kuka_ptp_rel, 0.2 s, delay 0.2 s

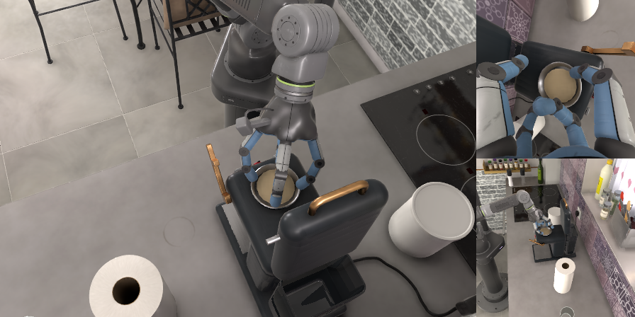R joints 51 37 107 89 120 -77 47, 536 158 258, 55 6 -83, -83 -9 -55, 30, tips 0 -66 146, 41 0 147, 0 -21 94, -41 0 147. Camera 857 152 911, -46 -9 -88, -26 96 3

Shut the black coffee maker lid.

PTP_REL {A1 -1.64, A2 4.51, A3 2.44, A4 -7.97, A5 0.87, A6 1.96, A7 -8.22}
GRIP(29.4)
